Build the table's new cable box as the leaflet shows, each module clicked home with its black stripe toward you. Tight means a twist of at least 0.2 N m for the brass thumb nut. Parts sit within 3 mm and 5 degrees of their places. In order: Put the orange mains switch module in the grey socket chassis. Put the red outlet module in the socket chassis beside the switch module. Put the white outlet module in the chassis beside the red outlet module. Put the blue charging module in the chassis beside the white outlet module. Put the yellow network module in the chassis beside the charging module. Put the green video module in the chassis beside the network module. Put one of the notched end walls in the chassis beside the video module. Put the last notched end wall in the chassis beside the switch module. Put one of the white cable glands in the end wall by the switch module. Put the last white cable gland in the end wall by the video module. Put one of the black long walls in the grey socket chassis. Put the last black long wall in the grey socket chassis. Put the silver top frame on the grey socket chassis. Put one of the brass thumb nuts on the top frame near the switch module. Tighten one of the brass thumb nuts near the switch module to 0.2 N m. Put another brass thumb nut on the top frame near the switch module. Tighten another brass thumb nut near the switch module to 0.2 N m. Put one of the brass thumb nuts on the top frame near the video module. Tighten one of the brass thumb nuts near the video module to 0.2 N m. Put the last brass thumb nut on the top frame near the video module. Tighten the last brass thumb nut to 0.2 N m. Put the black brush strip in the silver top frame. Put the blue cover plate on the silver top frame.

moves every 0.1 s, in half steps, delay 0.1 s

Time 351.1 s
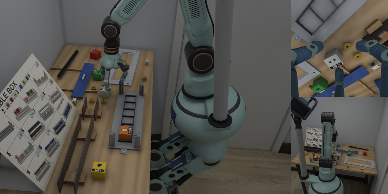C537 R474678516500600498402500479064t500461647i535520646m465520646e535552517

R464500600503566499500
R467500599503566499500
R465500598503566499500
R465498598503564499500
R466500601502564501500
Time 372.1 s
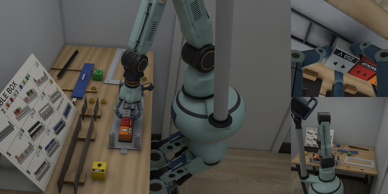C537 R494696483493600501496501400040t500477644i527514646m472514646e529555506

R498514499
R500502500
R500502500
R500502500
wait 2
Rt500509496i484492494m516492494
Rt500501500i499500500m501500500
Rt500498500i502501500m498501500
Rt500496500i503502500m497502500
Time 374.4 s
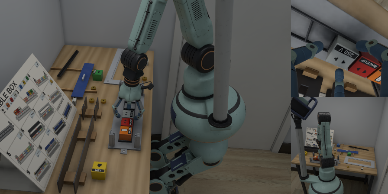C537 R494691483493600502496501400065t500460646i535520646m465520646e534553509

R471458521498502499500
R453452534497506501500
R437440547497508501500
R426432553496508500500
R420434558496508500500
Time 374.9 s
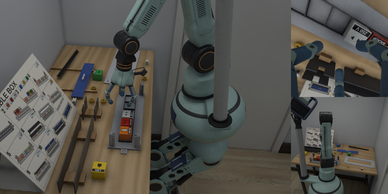C537 R482677491494600499491498400065t500460646i535520646m465520646e542550515

R413456559497510501500
R405488558498514499500
R398514555499520497500
R395528550501524496500
R395532546501528496500
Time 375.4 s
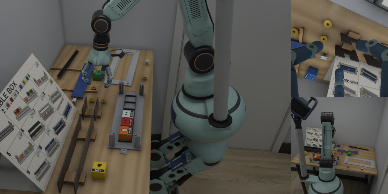C537 R457671507495600496478495403065t500460646i535520646m465520646e526556516

R395532541503530499500
R393532541503530499500
R391534540503532499500
R390534535503532499500
R391536529503532499500
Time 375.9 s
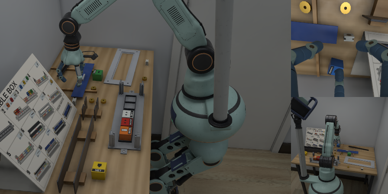C537 R428680519498600499451498413065t500460646i535520646m465520646e501572518

R398536515503532499500
R412534495501530498500
R434528482501524498500
R461518479503516499500
R481510482502510501500
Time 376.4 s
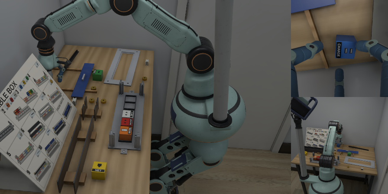C537 R406688520501600500431501428065t500460646i535520646m465520646e485592518

R495504490499504502500
hold
hold
hold
R500516500
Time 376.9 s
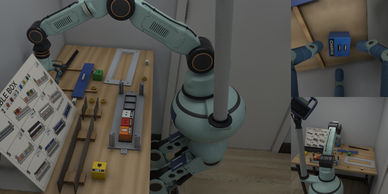C537 R405689518501600500429501430065t500460646i535520646m465520646e485592517

R500532500
R500540500
R500536500
R500522500
hold
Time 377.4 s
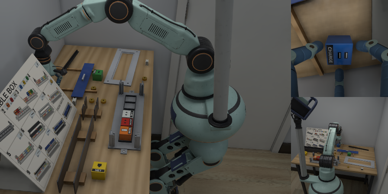C537 R405697518501600500429501430065t500460646i535520646m465520646e483596517

hold
R500500500
Rt500506500i495498500m505498500
Rt500512500i490495500m510495500
Rt500512500i490495500m510494500
Rt500512500i490495500m510494500
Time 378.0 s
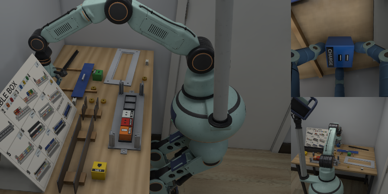C537 R404697518501600500429501430049t500468647i529518647m473516646e482596517

Rt500499500i502500500m510494500
Rt500505498i494494498m504498499
Rt500515494i482487492m513493493
Rt500525489i471482485m521488486
Rt500526488i469480483m524486485
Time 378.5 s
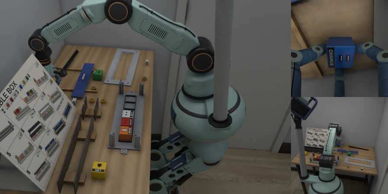C537 R404698518501600500429501430042t500471646i528518646m479512645e482596517

Rt500525489m523487487
Ri471479484
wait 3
R500498500
R500488500
R504474501500502500500i472478484m522488488
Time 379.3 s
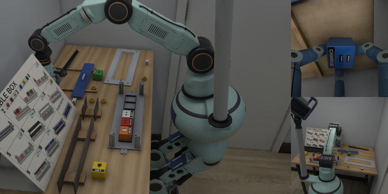C537 R404697518501600500429501430041t500471646i527518646m480512645e482596517

R524460509500514500500
R547450516500526500500
R567446521500536500500
R579448523500544500500
R582448527501546498500i472477483
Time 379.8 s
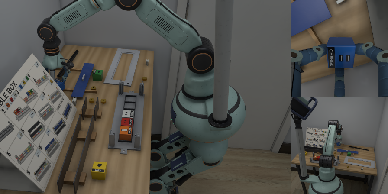C537 R416685522500600500415500447041t500471646i528518646m480512645e491583518

R586448528499548497500
R580452526499544497500
R566458523501538498500
R546472515501526498500
R529484509501516498500
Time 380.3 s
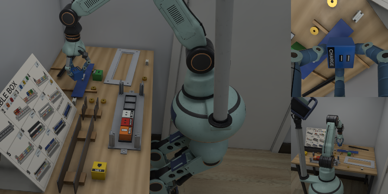C537 R437672528500600500401500485041t500471646i528518646m480512645e511564521

R513492505501508498500
hold
hold
hold
Ri472476483m521489489 B499502500
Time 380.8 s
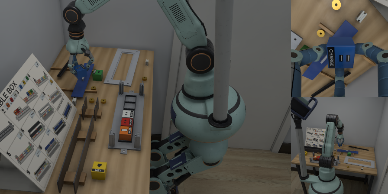C537 R438671529501600501401501489041t500471646i528518646m480512645e512563521

B497506500
B494511500
B490517500
B487523500
B484528501
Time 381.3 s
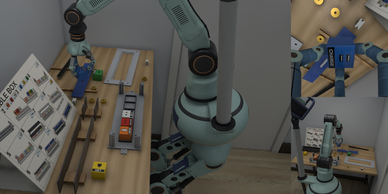C537 R441671523501600500401501489041t500471646i528517646m480512645e515563516

B482531501
B481534500
Rt501524489i472477483m520489490 B481535500
B480535500
B480534501
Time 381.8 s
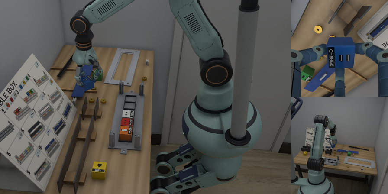C537 R452671503501600501401501489041t500471646i528517646m480512645e526563495

B481533501
B483530500
Rt501525489m519489490 B485526500
B488522500
B491517500
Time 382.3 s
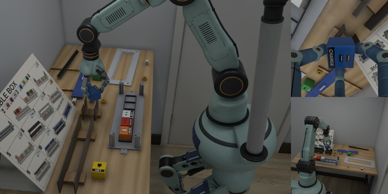C537 R460671487501600501401501489041t500471646i528517646m480512645e534563479

B494511500
hold
Rt501524489i472476483m518490491
hold
hold
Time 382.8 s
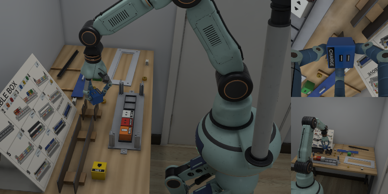C537 R462671484501600501401501489041t500471646i528517646m480512645e536563476

hold
hold
hold
R509502504500506500500
R521504506500512500500
